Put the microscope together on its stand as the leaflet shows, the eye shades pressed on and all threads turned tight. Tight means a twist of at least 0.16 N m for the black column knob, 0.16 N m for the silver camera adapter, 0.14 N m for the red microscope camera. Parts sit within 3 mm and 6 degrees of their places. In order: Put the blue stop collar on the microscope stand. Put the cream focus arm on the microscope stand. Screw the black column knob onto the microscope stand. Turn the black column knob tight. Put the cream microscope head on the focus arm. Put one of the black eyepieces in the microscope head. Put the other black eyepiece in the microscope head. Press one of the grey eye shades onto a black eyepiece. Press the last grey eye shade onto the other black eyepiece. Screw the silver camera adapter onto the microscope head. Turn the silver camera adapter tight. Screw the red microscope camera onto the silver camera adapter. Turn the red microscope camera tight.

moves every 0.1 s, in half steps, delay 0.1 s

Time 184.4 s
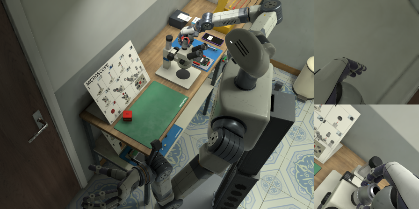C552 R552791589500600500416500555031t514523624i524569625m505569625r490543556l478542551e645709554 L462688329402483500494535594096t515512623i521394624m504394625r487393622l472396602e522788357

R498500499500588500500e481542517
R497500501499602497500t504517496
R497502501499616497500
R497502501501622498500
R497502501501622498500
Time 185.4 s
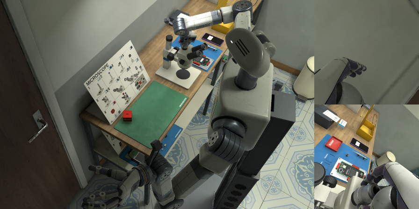C552 R552791589499600501574500568031t514523624i524569626m506570625r490543556l478542551e615719568 L463688328402483500494535594096t515512623i521394624m504394625r487393622l472396602e522788357

R499500502497602498500
R497500501497558498500t506517496
hold
hold
hold
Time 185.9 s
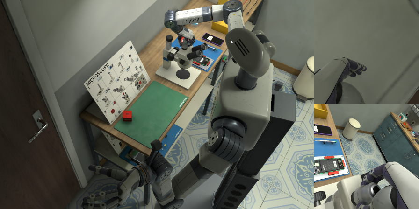C552 R552791589500600500598500518031t515524624i524570626m506570625r490543556l478542551e603721569 L463688328402483500494535594096t515512623i521394624m504394625r487393622l472396602e522788357

R499500502498498499500t504513497i499492498m500494498
R499500502498496499500t501505499i499497499m500498499
R499500502500494500500t500499500i500501500m500501500
R499500502500484500500t500497500i500503500m500503500
R499500502498450499500t500495500i500504500m500505500
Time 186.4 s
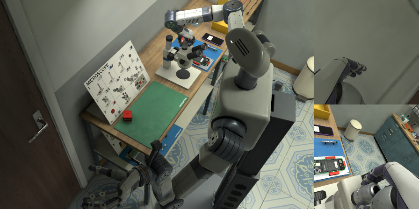C552 R552791589500600501598500521034t515522624i524571626m506571625r490543556l478542551e604721569 L463688328402483500494535594096t515512623i521394624m504394625r487393622l472396602e522788357

R500502500498414499500t500493500i500507500m500507500r500499502l500499501
R501500498498392499500t500495500i500505500m500505500r500498506l501498505
R504498498500384500500t500498500m500502500r500499505l500499504
R501498498500384500500r500499503l500499503
R501500498500384500500i499499500m500499500r500498503l501498503
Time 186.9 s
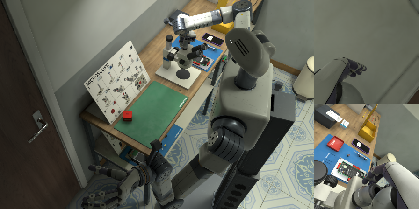C552 R552791590500600500564500577047t515516624i524578626m506578625r490541560l479540554e615719568 L462688329402483500494535594096t515512623i521394624m504394625r487393622l472396602e522788357

R500500500500382500500r500498504l501498503e602486465
R500500500500384500500
R500500500499384502500
R503498499499386502500r500501501l500501501
R502498501499400502500r500501501e555478465
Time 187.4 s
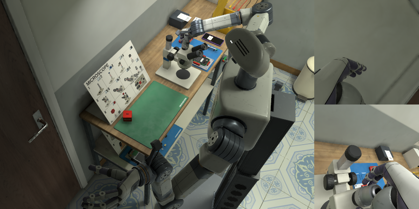C552 R552792589501600500462501593046t515517624i523577626m506577625r490539565l479538558e637715560 L463688329402483500494535594096t515512623i521394624m504394625r487393622l472396602e522788357

R501500503499414502500r500501501l500501501
R499502502498424503500l500500501
R501500503499432502500
R501498503499438502500
R500498504499442502500
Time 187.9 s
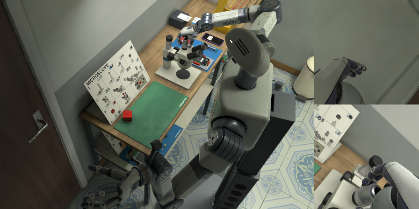C552 R552791589501600500412501548045t515517624i523577626m506577625r490540566l478539559e645709555 L463688329402483500494535594096t515512623i521394624m504394625r487393622l472396602e522788357

R500500504499442502500e501520503
R499500502500434500500e502546504
R500500500500426500500
R498500499499418502500
R498500499499404502500
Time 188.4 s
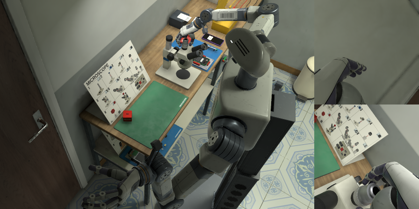C552 R552791590501600500400501495045t515517624i523577626m506577625r490540566l478539559e643714556 L463688329402483500494535594096t515512623i521394624m504394625r487393622l472396602e522788357

R497500498500392500500
R497500501500384500500
R499502502500382500500
R500502500500384500500
R501502498501384498500
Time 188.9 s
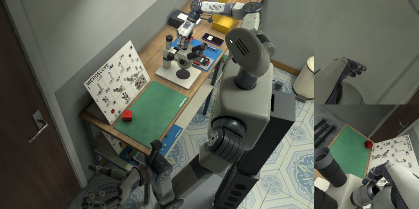C552 R552791590499600500442500418045t515517624i523577626m506577625r490540566l478539559e627719564 L462688329402483500494535594096t515512623i521394624m504394625r487393622l472396602e522788357

R500500500501382498500
R500502500500384496500
R500502500500382496500e418498512
R500502500502382497500
R502500501501382498500
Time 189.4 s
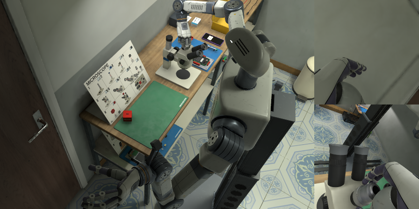C552 R552791589499600500535500406045t515517624i523577626m506577625r490540566l478539559e605720569 L462688329402483500494535594096t515512623i521394624m504394625r487393622l472396602e522788357

R502502501501390498500
R502502501501426498500
R500502500501466498500
hold
hold
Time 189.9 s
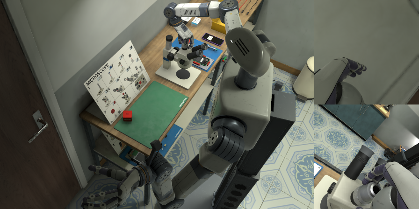C552 R552791589500600499583500444045t515517624i523577626m506577625r490540566l478539559e598719570 L463688328402483500494535594096t515512623i521394624m504394625r487393622l472396602e523788357

hold
hold
R500500500503502499500t500505500i500494500m500496500
R500500500502504501500
R500500500500506500500i500494499m500496500
R502500501500506500500t500504500i500494499m500496500
